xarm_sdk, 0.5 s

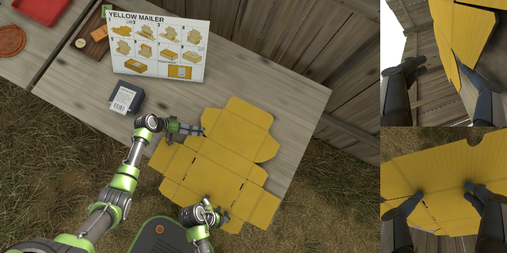R 394 -56 864, 38 0 -92, 12 99 5, 79, tips 0 -49 146, 12 47 147, -12 47 147. L 637 155 912, 38 -91 -19, 27 30 -92, 66, tips 0 42 146, 12 -41 147, -12 -41 147. Base. Camera 325 33 2179, 23 12 -96, 48 -88 0
right.set_servo_cartesian([394.0, -56.3, 864.4, 177.0, 22.4, 172.0])
right.set_gripper_position(532)
right.move_thumb(0.0, -48.7, 145.6)
right.move_index(11.5, 47.3, 146.7)
right.move_middle(-11.5, 47.4, 146.8)
left.set_servo_cartesian([637.4, 155.0, 911.6, -101.7, 20.8, -161.7])
left.set_gripper_position(445)
left.move_thumb(0.0, 42.3, 146.0)
left.move_index(11.5, -40.8, 146.7)
left.move_middle(-11.5, -40.8, 146.7)
base.move(0.0, 0.0, 0.0)

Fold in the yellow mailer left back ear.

right.set_servo_cartesian([393.7, -56.1, 860.4, 177.1, 22.3, 172.2])
right.set_gripper_position(535)
right.move_thumb(0.0, -48.8, 145.8)
right.move_index(11.5, 47.7, 146.8)
right.move_middle(-11.5, 47.7, 146.8)
left.set_servo_cartesian([656.7, 116.6, 917.1, -97.4, 13.3, -164.9])
left.set_gripper_position(448)
left.move_thumb(0.0, 42.0, 146.0)
left.move_index(11.5, -41.1, 146.7)
left.move_middle(-11.5, -41.1, 146.7)
